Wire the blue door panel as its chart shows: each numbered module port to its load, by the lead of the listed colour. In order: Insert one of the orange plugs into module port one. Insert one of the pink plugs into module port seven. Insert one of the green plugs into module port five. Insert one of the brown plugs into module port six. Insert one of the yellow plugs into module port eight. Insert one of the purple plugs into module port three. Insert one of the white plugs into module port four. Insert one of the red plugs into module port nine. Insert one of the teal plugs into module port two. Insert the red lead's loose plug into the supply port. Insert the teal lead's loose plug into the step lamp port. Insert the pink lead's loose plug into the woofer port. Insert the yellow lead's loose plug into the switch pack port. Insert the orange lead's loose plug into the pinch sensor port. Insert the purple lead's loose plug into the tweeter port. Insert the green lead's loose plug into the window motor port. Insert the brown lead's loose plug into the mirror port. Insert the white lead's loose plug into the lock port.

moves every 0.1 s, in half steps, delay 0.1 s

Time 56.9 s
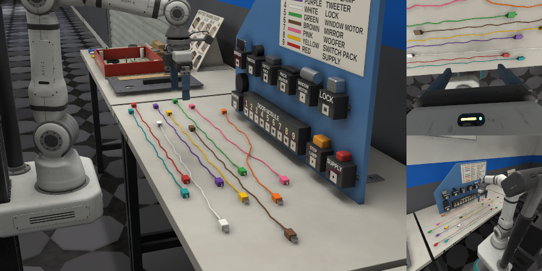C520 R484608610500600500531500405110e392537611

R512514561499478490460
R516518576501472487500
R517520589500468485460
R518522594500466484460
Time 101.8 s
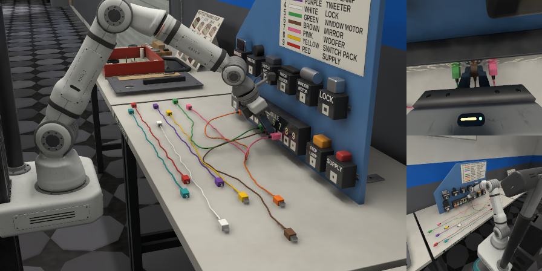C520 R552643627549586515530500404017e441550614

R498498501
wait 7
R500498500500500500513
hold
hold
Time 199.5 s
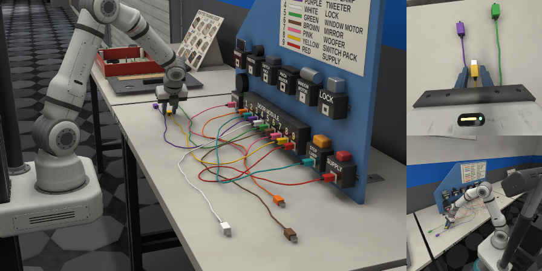C520 R467657721484586549595500531023e424548643

hold
hold
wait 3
R504486501500506500500
R506462500500512500500
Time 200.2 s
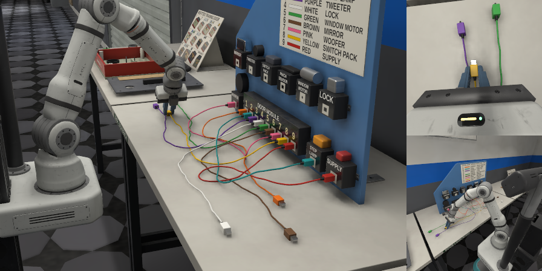C520 R467657721484586549595500531017e424548643

R510434491499520498500
R516416481500528500500
R528414466500534500500
R539424453500536500500
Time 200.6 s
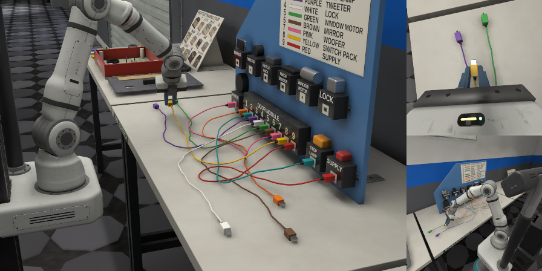C520 R470642718493586551599500513017e415542633

R548440440500536500500
R557454431500536500500
R561460424500536500500
R562462422500538500500
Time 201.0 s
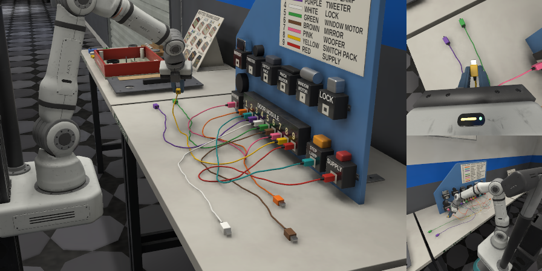C520 R480631707505586552599500490017e410540626

R562464420500538500500
R562464420499536498500
R562464420499536498500
R562464420500538500500
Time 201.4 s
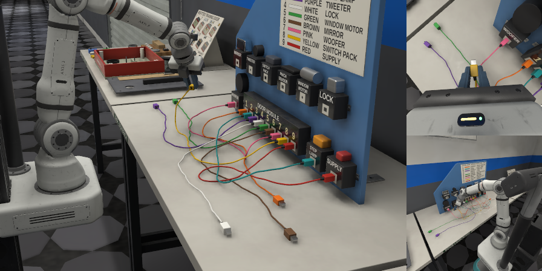C520 R495622688521585548592500460017e405538619

R562464420498538501500
R561464418498538499500
R561464418499536498500
R561464418500536500500
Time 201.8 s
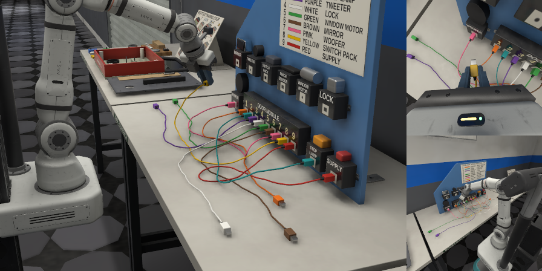C520 R506615672532585541579500438017e404538617

R564464419500538500500
R562464420499538498500
R561464418499538498500
R560466420498536501500
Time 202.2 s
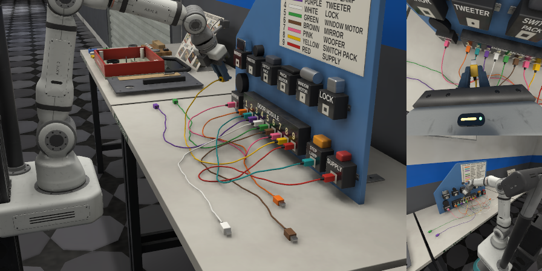C520 R520608655542585531559500419017e407538615

R562482436498534501500
R564498459499532498500
R555510481499524498500
R539514498500514500500
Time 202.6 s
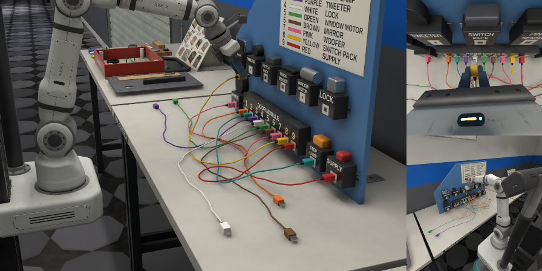C520 R535604641549585518534500406017e416540616

R519510503500508500500
hold
R500500500
hold
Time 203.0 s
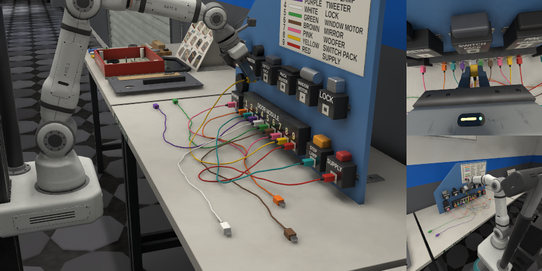C520 R539605641550585515529500404017e419541616

hold
R513496503
R528494505
R531498508498500501500
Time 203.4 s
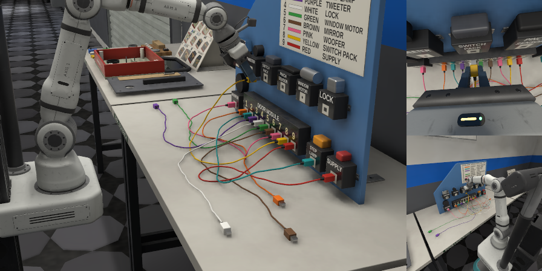C520 R539605641550585516530500404017e420541616

R525500508
R520498507
R520500505
R520500505
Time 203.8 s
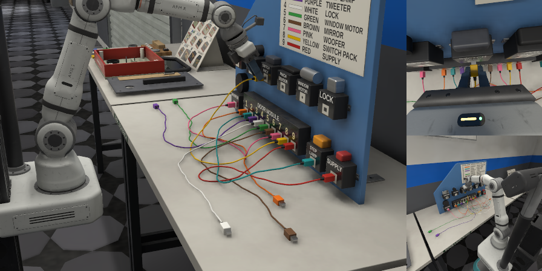C520 R545605643549586515530499404017e425543618

R518500506
R518500506
R514500505
R509500502
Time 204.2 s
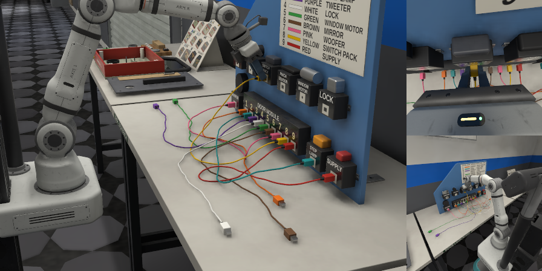C520 R547605643549586514530499404017e428544618

R504500501
R500500500
R498500499
hold
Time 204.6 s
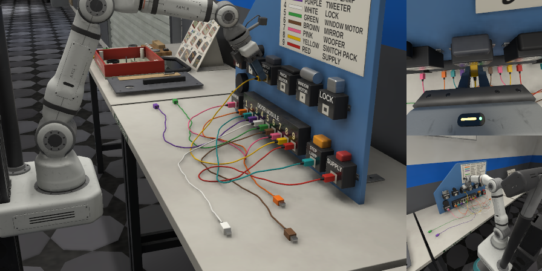C520 R547605643550586515530499405017e427543618

hold
R498498499500500500513
hold
hold
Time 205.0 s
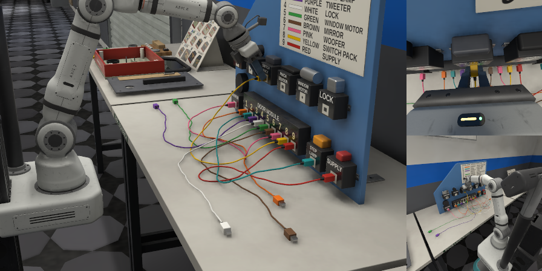C520 R547605643550585515530499405020e426543618

R498500501
hold
hold
R495490497500502500500
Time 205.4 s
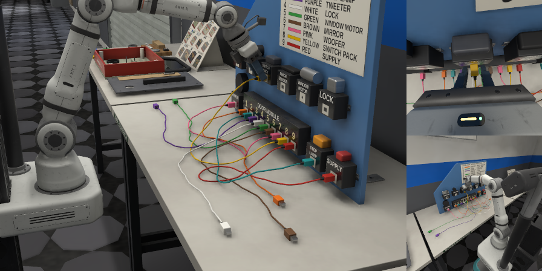C520 R546605643550585515530499405030e426543618

R489474490500508500500
R486466469500516500500
R486472440500526500500
R494488413500532500500
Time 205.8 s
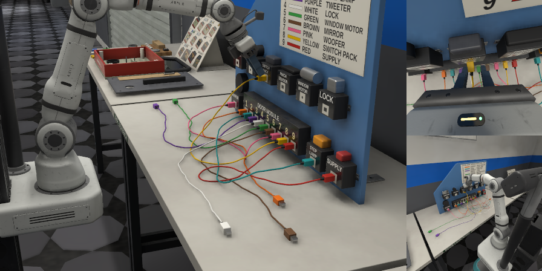C520 R544600638551585511521499402030e423542617

R500504397500534500500
R505514391500536500500
R504518389500536500500
R504518389500534500500
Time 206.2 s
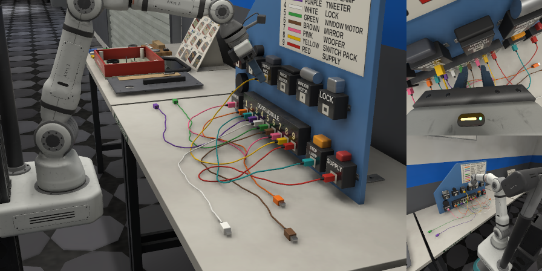C520 R544601616552585498496500400030e421541614

R506516387500534500500
R504516387501536502500
R504518389498536501500
R504520389498536501500
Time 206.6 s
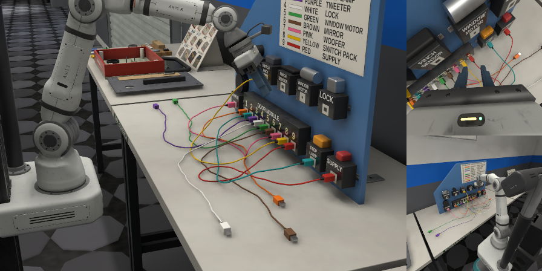C520 R545605592549586485470500405030e424542609

R502518390500534500500
R502518390500534500500
R503520392498536501500
R502530398498536501500
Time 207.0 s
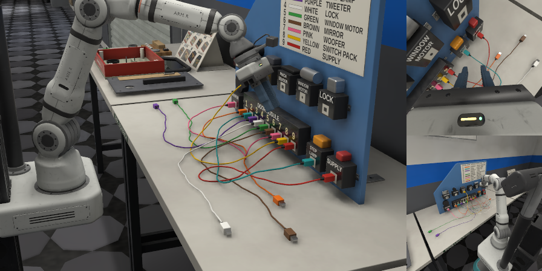C520 R546609566543586471444500417030e431546603

R502538406500536500500
R501544417500534500500
R499554426500532500500
R500562436500532500500
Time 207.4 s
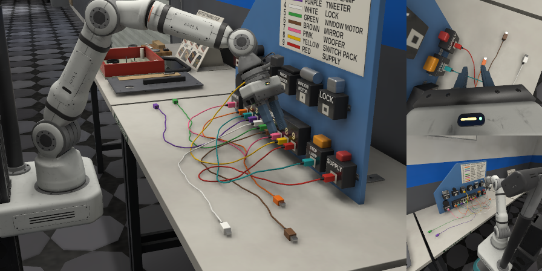C520 R547619547534586462425500434030e440551597

R499568449498532501500
R498574461498528501500
R498578469500526500500
R498578478499524498500
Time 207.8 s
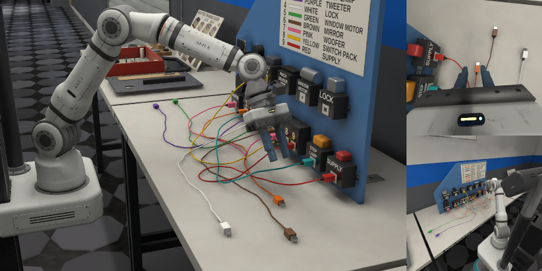C520 R546635538524586455412500452030e448557593

R499578488499522498500
R497568497500518500500
R498552499500512500500
R498532501500508500500
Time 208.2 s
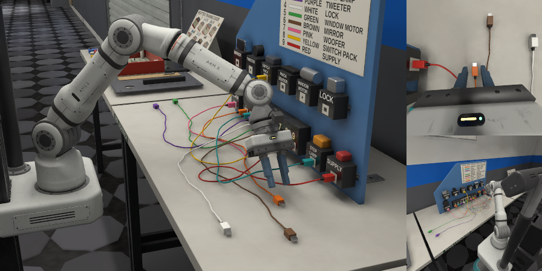C520 R546648536519586452407500464030e453561591

R500514500
hold
hold
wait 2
R500512500
